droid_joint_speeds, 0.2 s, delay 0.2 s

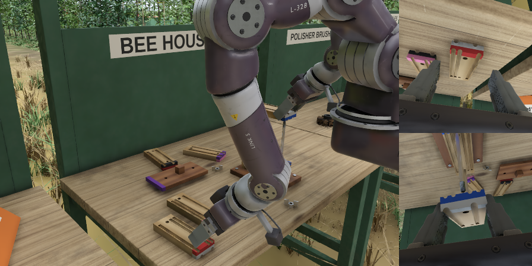R joints -45 19 27 132 47 -38 -3, 367 -22 234, 64 0 -77, -1 100 -1, 57. L joints 67 48 44 112 -44 -53 -28, 274 376 69, 61 3 -79, -6 100 0, 75. Torso joints 819. Base. Camera -160 808 514, 69 -64 -34, -68 -73 0

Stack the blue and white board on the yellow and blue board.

[0.00, 0.01, 0.13, -0.02, -0.17, -0.08, 0.24, 0.50, 0.00, 0.00, 0.00, 0.00, 0.00, 0.00, 0.00, 0.20, 0.000, 0.000, 0.000, 0.00]
